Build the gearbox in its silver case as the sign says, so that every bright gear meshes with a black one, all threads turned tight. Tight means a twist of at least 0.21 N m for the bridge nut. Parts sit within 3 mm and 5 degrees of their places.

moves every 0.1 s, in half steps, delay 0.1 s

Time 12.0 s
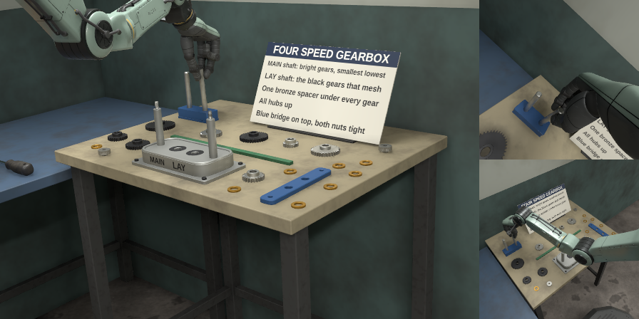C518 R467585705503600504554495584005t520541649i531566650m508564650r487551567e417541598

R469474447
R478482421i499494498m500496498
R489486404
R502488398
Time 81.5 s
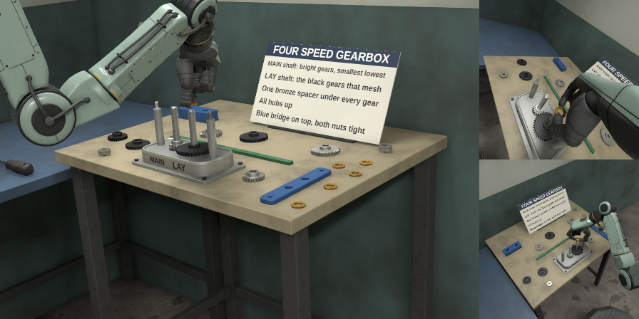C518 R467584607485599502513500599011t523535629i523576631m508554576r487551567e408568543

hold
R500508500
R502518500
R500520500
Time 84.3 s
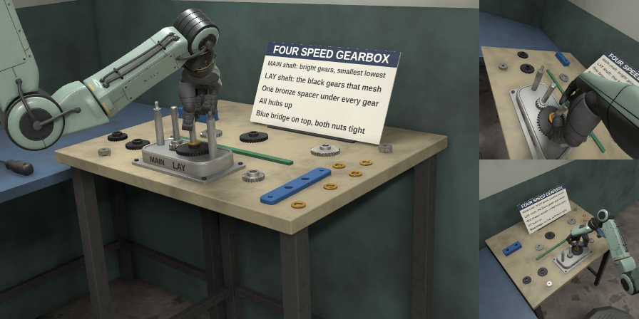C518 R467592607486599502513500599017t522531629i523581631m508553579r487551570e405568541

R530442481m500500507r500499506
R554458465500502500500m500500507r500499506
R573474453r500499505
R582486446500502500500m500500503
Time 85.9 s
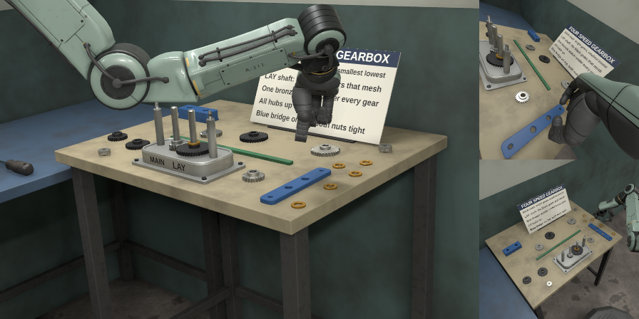C518 R528597566486599503520500598017t522531629i523582631m508552589r487548579e451548532

R549548477
R535546493500502496500
R521542506
R513534513498502498500
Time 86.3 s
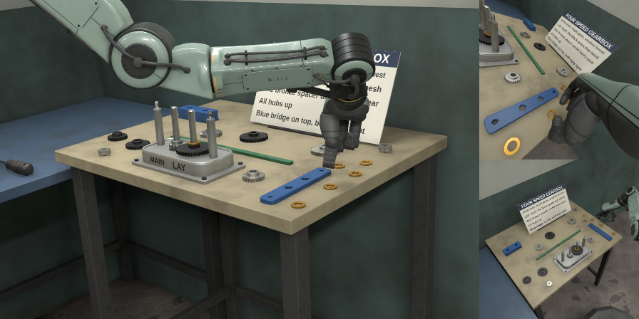C518 R538608561487599503521499598017t522531629i523582631m508552589r487548579e459541531

R507518513
R501506506
hold
hold
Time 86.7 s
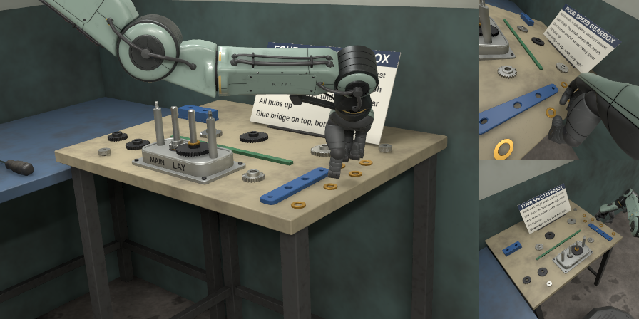C518 R539611563488599503522500598017t522531629i523582631m508552589r487548579e460540532

R493512507
R488524515
R486532515
R491534509
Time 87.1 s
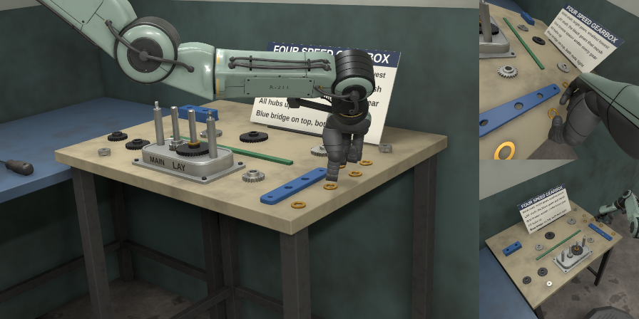C518 R538614565488599503522500598017t522531629i523582631m508552589r487548579e459541533

R496530504
R498518502
R500508500
hold
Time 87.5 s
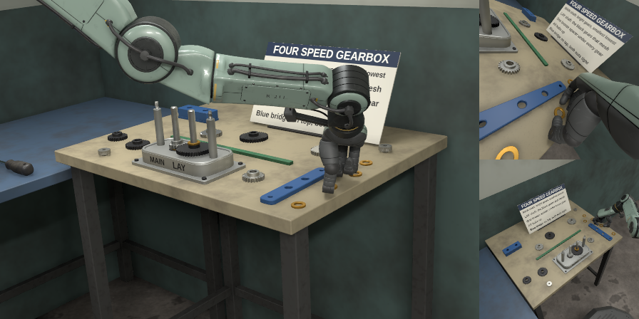C518 R537620566488599503522500598017t522531629i523581631m508552589r487548579e459541533

hold
R498502500
Rt500502500i500498500
Rt501505500i501495500
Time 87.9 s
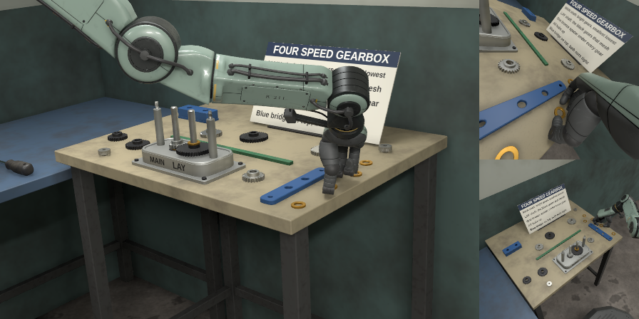C518 R537620566488599503522500598017t522531629i523581631m508552589r487548579e459541533

hold
Rt500503500i500495500
Ri501495500
Rt500499499i500498499
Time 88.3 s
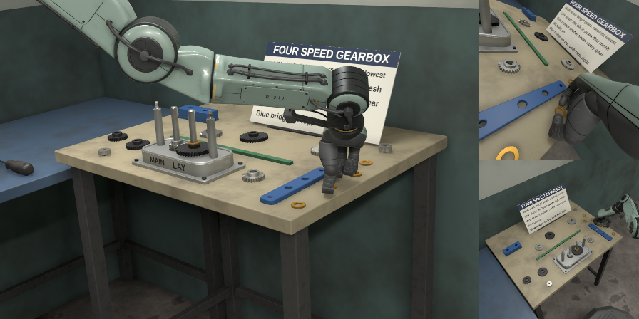C518 R537620566488599503522500598011t522535629i523576631m508552589r487548579e459541533

Rt500502498i500497498m500500497r500501497
Ri500497498m500500496r500500496
Rt501504499i501496499m500500496
Rt500504499m500500496r500500497
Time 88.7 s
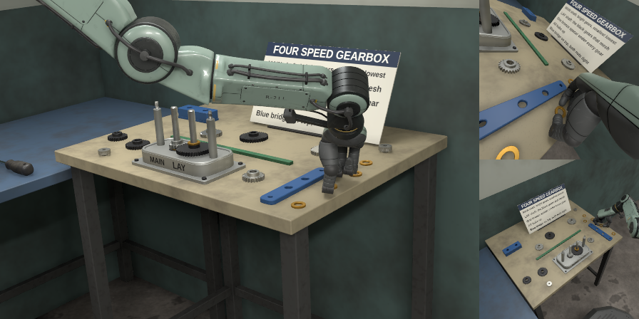C518 R537620566488599503522500598011t522535628i523576630m508552586r487548576e459541533

Rm500500496r500500497
Rm500500496r500500497
Ri500495498m500500496r500501497
Rm500500496r500501497
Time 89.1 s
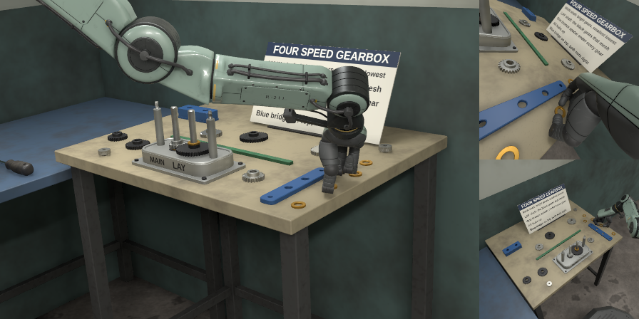C518 R537620566488599503522500598011t523535629i524576631m508552581r487548572e459541533

R500500500
Ri501495498m500501497r500501497
R500494500
R500488500
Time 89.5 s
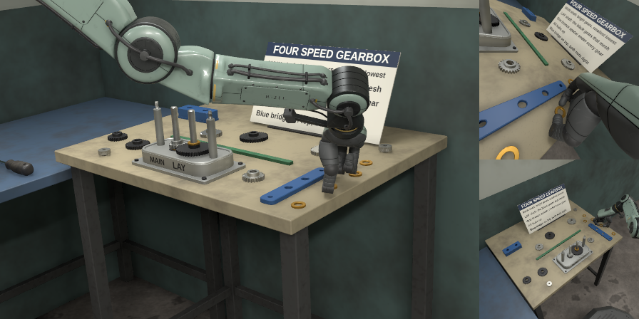C518 R537620566488599502522500598011t522535629i524576631m508553576r487550568e459541533

R498476504r500502499
R489464507
R472458517500498500500
R455460528
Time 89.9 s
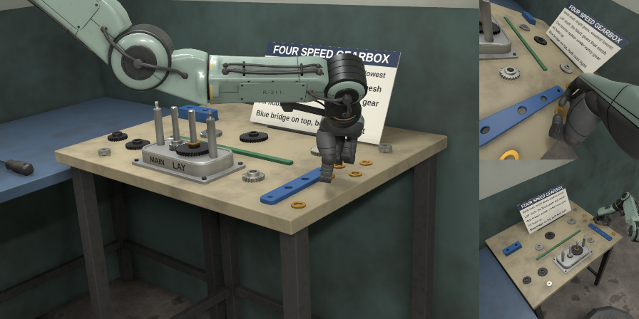C518 R535614567488599502522500598011t522535629i524576631m508554576r487552567e456544533

R446460535
R438458540500498502500
R429456543502496502500
R423454549
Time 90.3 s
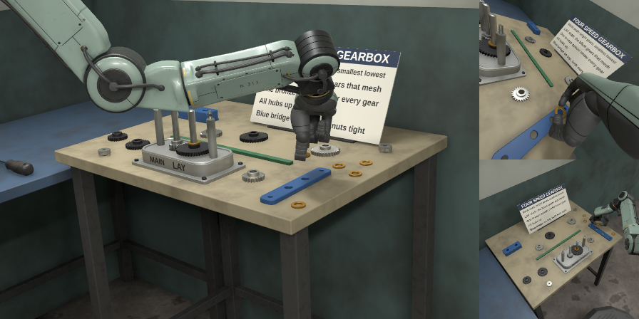C518 R520603576489599502520500598011t522535629i524576631m508554576r487552567e441555537

R421452550500496504500
R419450550
R418450552
R418450552502496502500
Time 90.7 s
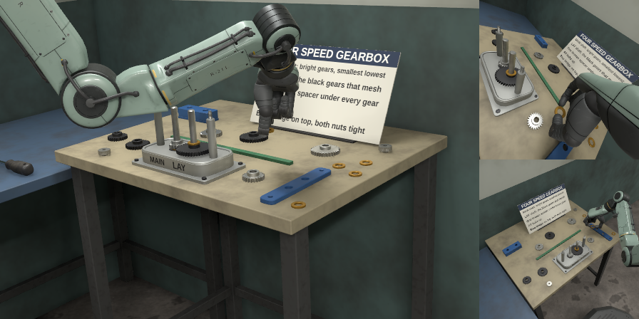C518 R505594586488599502518501598011t522535629i524576631m508554576r487552567e431560540

R418450552
R418450552502496504500
R416452552
R414462554
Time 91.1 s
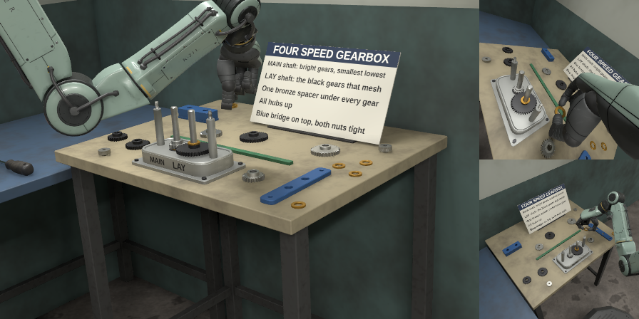C518 R485581599487599502516500599011t522535629i524576631m508554576r487552567e420565543

R410474555500496504500
R410490557
R412502556502498502500
R423510549502498502500
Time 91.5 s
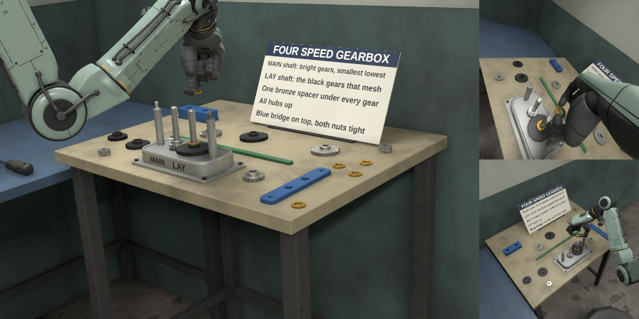C518 R465578611486599501514501599011t522535629i524576631m508554576r487552567e410567545

R440516538502498502500
R466526521502498502500
R489530507
R500520500
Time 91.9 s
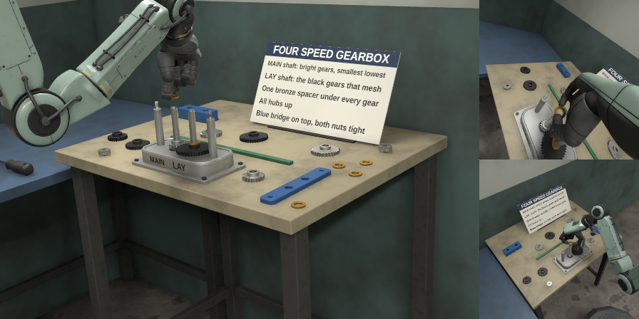C518 R456582617486599501513501599011t522535629i524576631m508554576r487552567e404568544

hold
hold
R500500500
R500502500
R502508500
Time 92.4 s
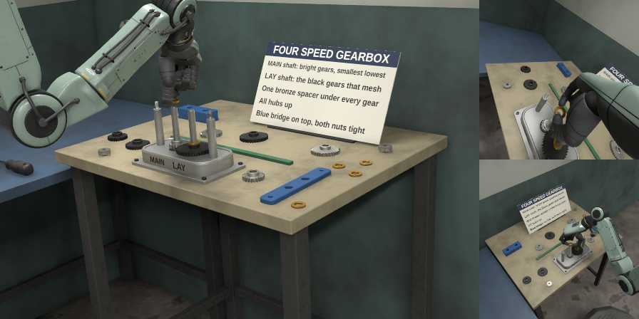C518 R457584617485599502513500599011t522535629i524576631m508554576r487552567e403569543

R502516500
R500518500
R500518500
R500524500
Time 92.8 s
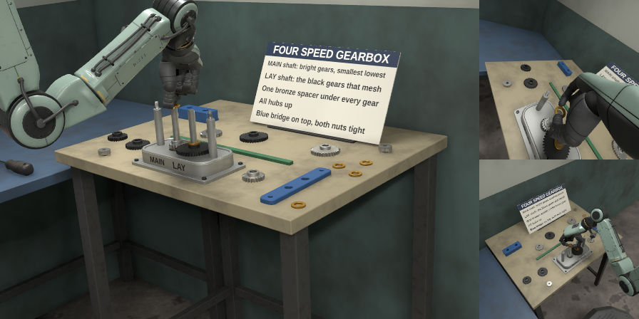C518 R457587617485599502513500599011t522535629i524576631m508554576r487552567e402569542

R500534500
R500544500
R500550500
R500550500
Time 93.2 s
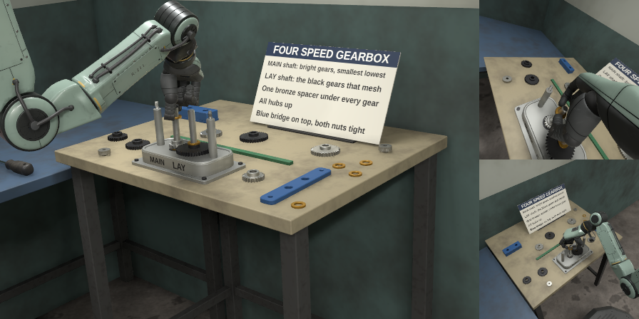C518 R457595617485599502513500599011t522535629i524575631m508554576r487552567e399569541

R500546500t500503498i500498499m500500501r500499501
R500534500m500500502r500499502
R500522500t500502499m500500503r500499502
R500510500r500499502
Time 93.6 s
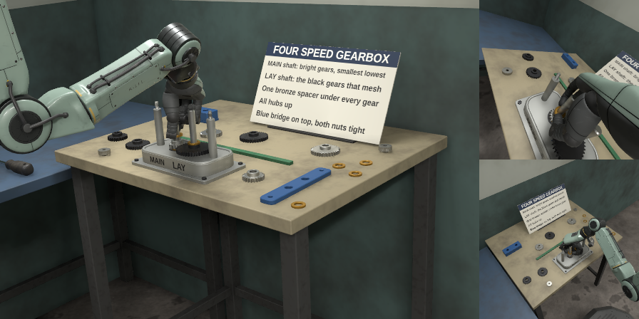C518 R457604617485599502513500599011t523535629i523576631m508554577r487551568e397570539

Ri501497499m500500502
hold
R500500500
hold
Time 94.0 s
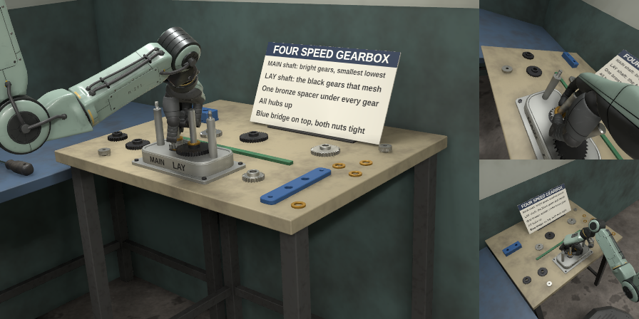C518 R457606617485599502513500599010t523535629i524576631m508553579r487550570e397570539

Rt500501500i500499500
R500502500t500499500i500501500
hold
R500496500t500499500i500502500
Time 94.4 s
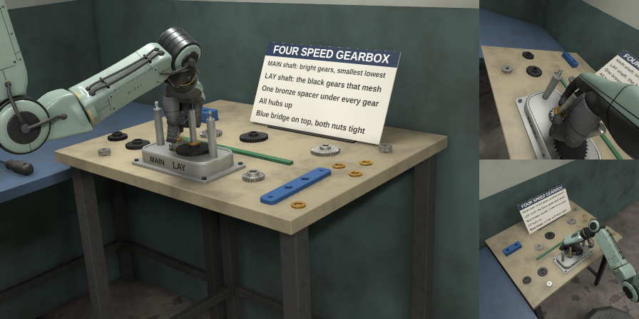C518 R457606617485599502513500599011t523535629i524576631m508554579r487550570e397570539

R500480500t500498500
R500462500t500496500i499503500
R500442500t500497500i499503500
R500428500
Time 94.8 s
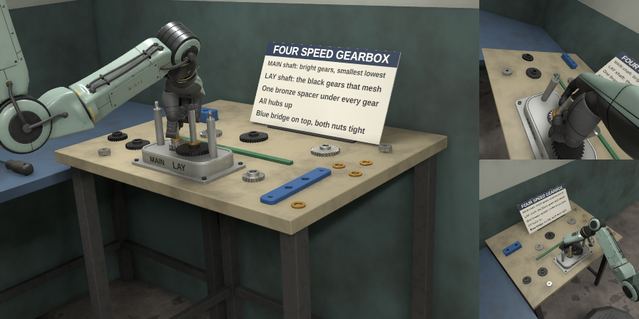C518 R457602617485599502513500599015t522532629i524578631m508554579r487550570e397570539

R502424502i500502500m500500501r500500501
R511430509m500499504r500499504
R535458528m500499506r500499506
R562488548500502500500m500500506r500499506
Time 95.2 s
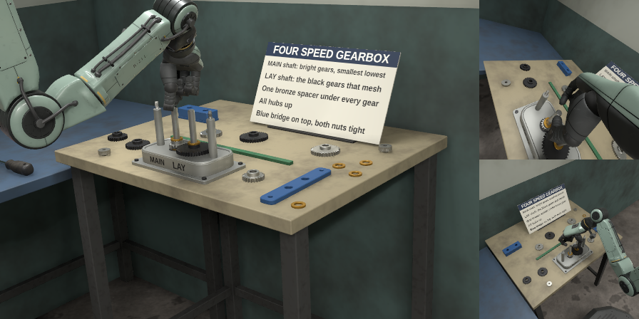C518 R458586617486599502513500599017t522531629i523581631m508553581r487550572e403569543

R576508560500504500500m500500505r500499505
R580520564500506498500m500500504
R582522564500506498500
R580524562500504496500r500500501
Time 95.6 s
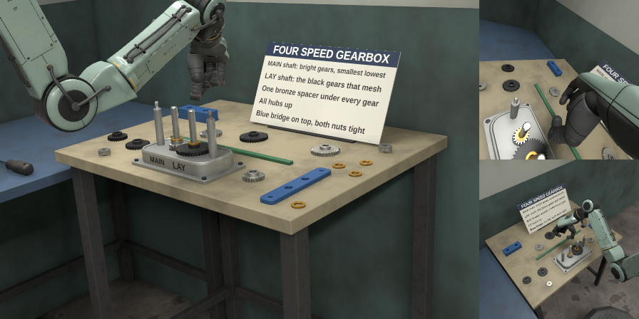C518 R473586630485599502515500599017t522531629i523581631m508552588r487548579e417564553

R580532560500504496500
R576542560500506496500
R567552553502506496500
R556560544502506496500
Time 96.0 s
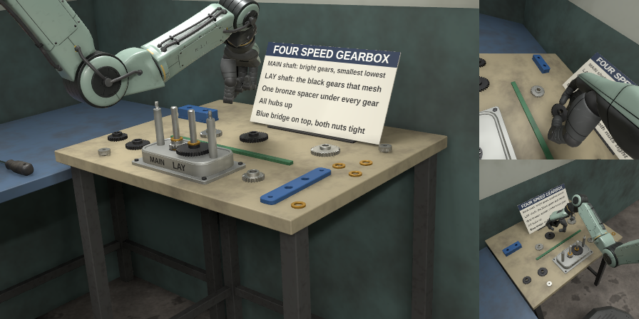C518 R491593643486599501519501598017t522531629i523581631m508553589r487548580e430556563

R543558534
R529552527
R520544520
R513534515
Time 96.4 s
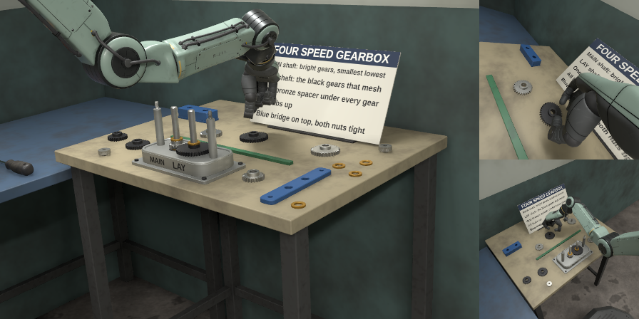C518 R501605651487599502521501598017t522531629i523581631m508553589r487548580e438549569

R505520509
hold
hold
R498502500
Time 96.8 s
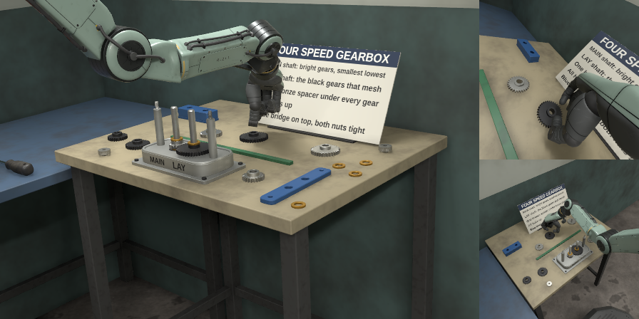C518 R503610654487599503521500598017t522531629i523581631m508553589r487548580e439547571

hold
R495512506
R489522511
R487530513
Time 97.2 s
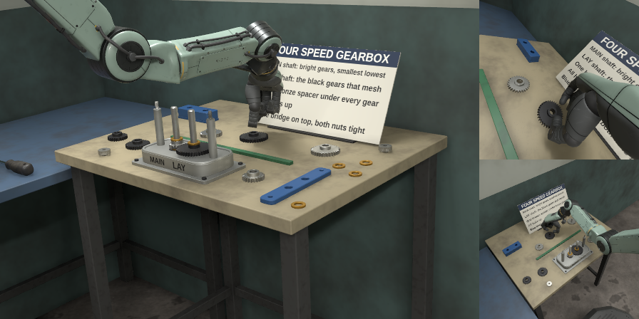C518 R502611654488599503521500598017t522531629i523581631m508553589r487548580e439548571

R489534511
R493530505
R498520502
R500510500
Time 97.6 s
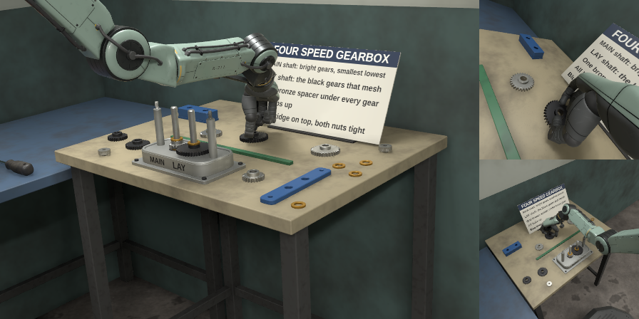C518 R500618656488599503521500598017t522531629i523581631m508553589r487548580e439547572

Ri499501500
hold
hold
Rt499503500i500497500
Rt500506500i501494500
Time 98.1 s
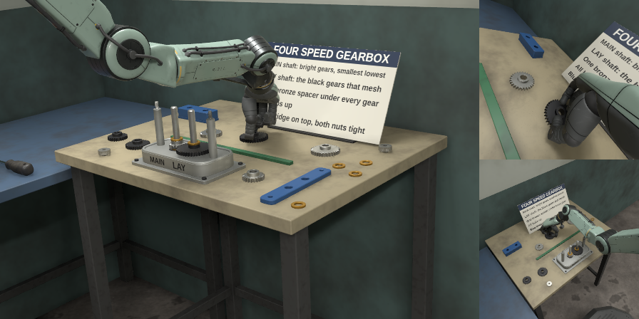C518 R500618656488599503521500598017t523531628i523581630m508553589r487548580e439547572

Rt500509501i501491501
Rt500501500i500499500
Rt501505497i501497497m500500497r500500497
Rt501510495i502491494m500499496r500500496
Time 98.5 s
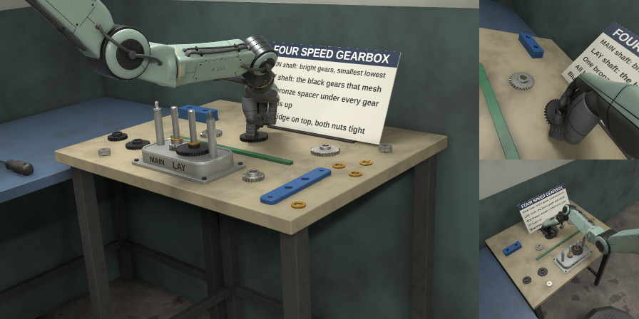C518 R500618656488599503521500598010t522536628i524576630m508553589r487548579e439547572

Rt501512495i502488494m500500496
Rt501513495i502486494m500500496r500500497
Rt501515495i502485494m500500496r500500497
Rm500500496r500500497
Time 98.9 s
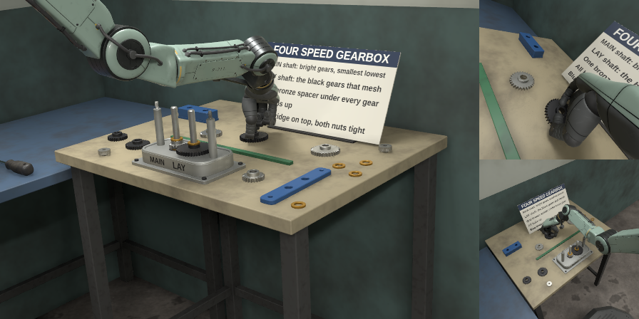C518 R500618657488599503521500598009t523536628i524576630m508552583r487548574e439547573

Rt501515494i503485493m500500496r500501497
Rm500500496r500501497
R500504498
R500500498m500501497r500501497
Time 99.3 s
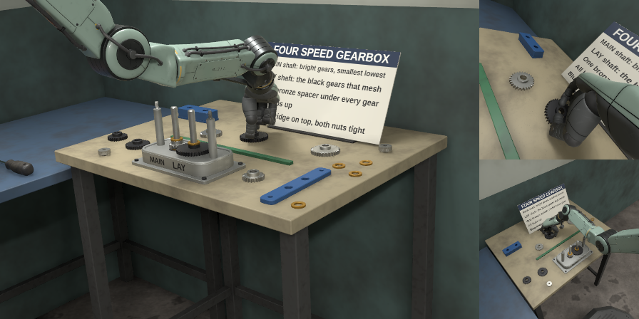C518 R500618657488599503521500598009t522536628i524576630m508552578r487549571e439547572

R500492498
R498482498
R498468498t502515493m500501499r499502499
R495450493
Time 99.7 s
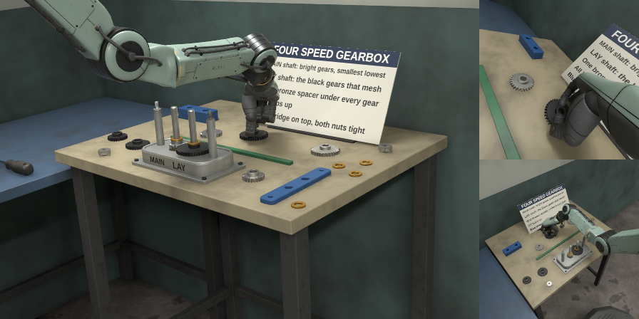C518 R500615656488599503521500598009t522536629i524576630m508554576r486551568e438548572

R487428487
R478420476
R470420463
R463428450
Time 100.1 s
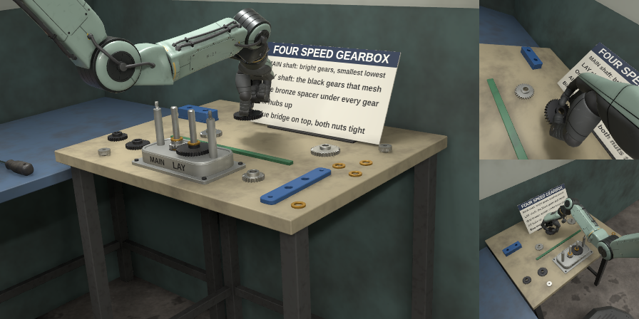C518 R497601652488599503521500598010t522536629i524575630m508554575r486552568e434552569

R456442437498496500500
R451454425498494500500
R450464419500494502500
R450468419500494502500
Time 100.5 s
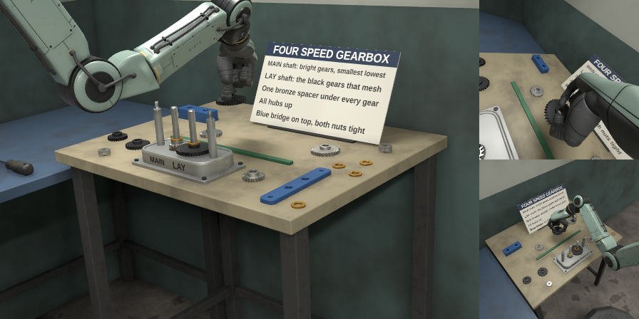C518 R485588635489599503518499598010t522536629i524575630m508554575r486552568e424561557

R450468419498494502500
R448468418498494502500
R448468418498494502500
R451472423498494502500
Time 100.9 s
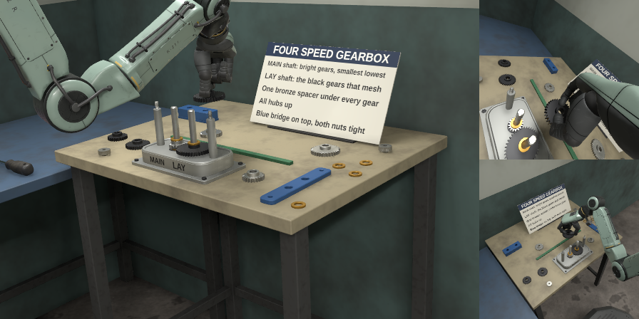C518 R475582620490599503515499599010t522536629i524575630m508554575r486552568e417565550

R460482436498494502500
R470498455
R486516479
R497522494
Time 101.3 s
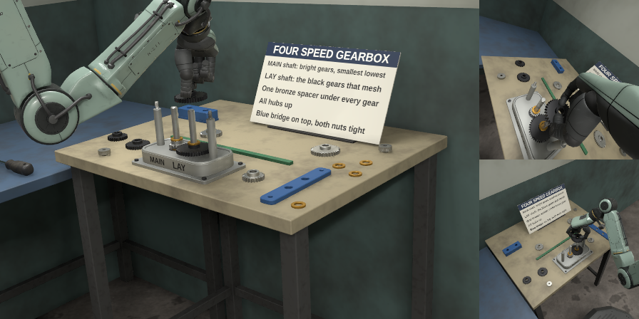C518 R467580607490599502512499599010t522536629i524575630m508554575r486552568e409567544

R502512500
R500502500
hold
hold
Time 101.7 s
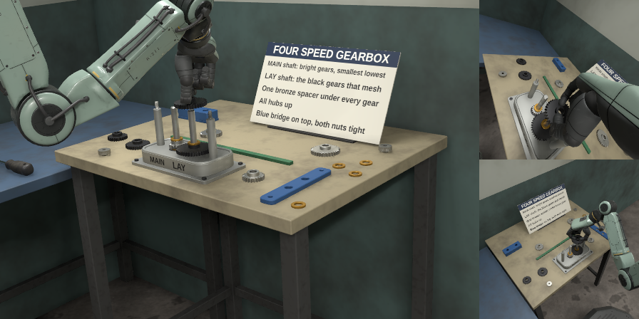C518 R467582607489599501512500599010t522536629i524575630m508554575r486552568e408568543

R500508500
R500518498
R500522498
R500522500
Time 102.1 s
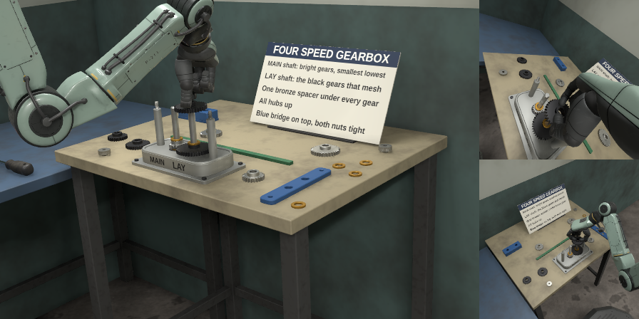C518 R467585607489599501512500599010t522536629i524575630m508554575r486552568e407568542

R500534500500504500500
R500548500500506500500
R498554500500504500500
R500552500
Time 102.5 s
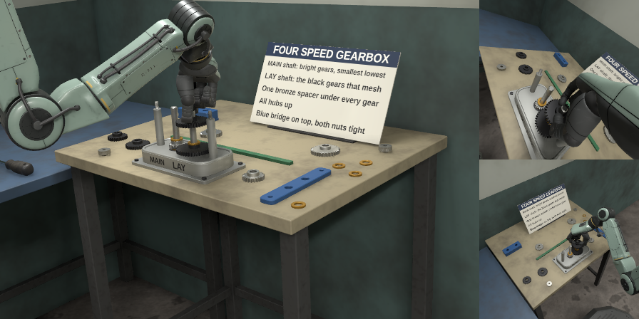C518 R467596607488599501515500599010t522536629i524575630m508554575r486552568e402569540

R500540500500502498500
R500528500
R500512500
hold
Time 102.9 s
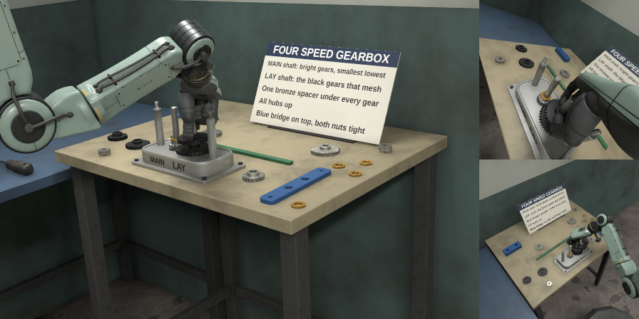C518 R467602607489599501516500599010t523536629i524575630m508554575r486552568e400569539

hold
R500500500t502512495i502489495
Rt500504498i500496498
Rt500499500i499500500
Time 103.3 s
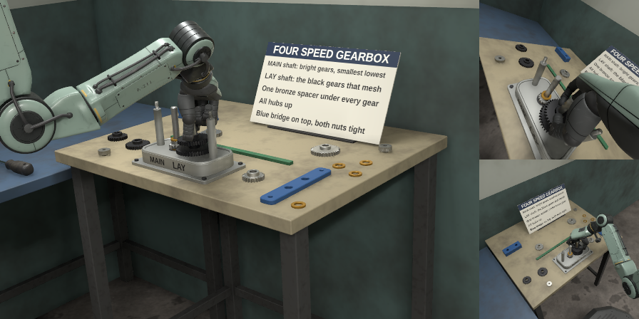C518 R467603607489599501516500599010t523536629i525575631m508554575r486552568e400570539

R500494500i500501500
R500480500
R500462500t500498500i500502500
R500442500t500496500i500504500
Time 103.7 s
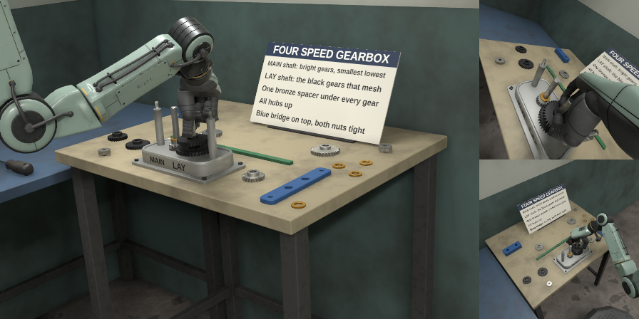C518 R467600607489599502516500599011t523535629i524576631m508554575r486552568e400569539

R500430498i499505500m500499503r500499502
R509428491m500499506r500498505
R522432482500500502500m500498509r501497508
R546448462500502502500m500499509r501498508
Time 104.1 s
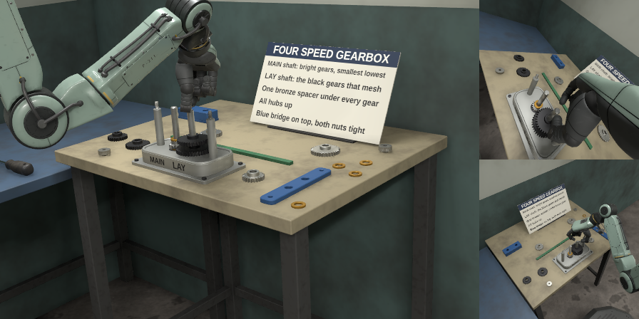C518 R469583605489599502516500599017t523531629i523582631m508553582r486550573e407568542

R566472444500502502500m500500507r500499506
R573506437500504502500
R570538439m500500502r500500502
R564562444500504500500
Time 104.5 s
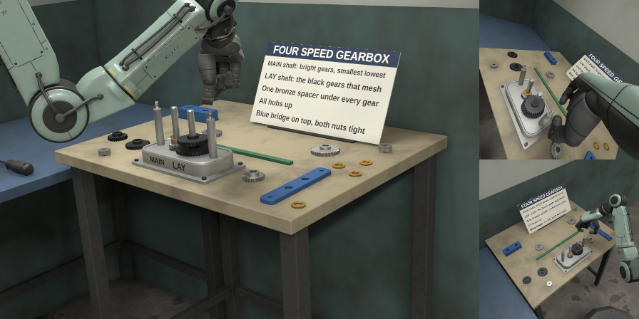C518 R484583592488599503518500598017t523531629i523582631m508552589r486549579e417566540

R557574451
R555578455498504500500
R551574457
R541566472498502498500
